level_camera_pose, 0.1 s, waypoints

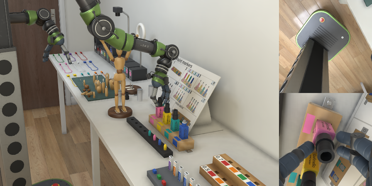R 103 582 1486, 5 100 6, 67 -8 74, 30, tips 0 -24 145, 12 23 147, -12 23 147. L -436 454 1759, 0 100 0, 95 0 -30, 126, tips 0 75 145, 12 -74 147, -12 -74 147. Base. Camera 697, 0 34 94, 100 -1 0
R526646621505600506567492574030t500500500i500500500m500500500 L391613690500600500595500470126t500500500i500500500m500500500 B500500500

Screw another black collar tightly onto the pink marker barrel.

R526645621501600507505493600030 B500501500
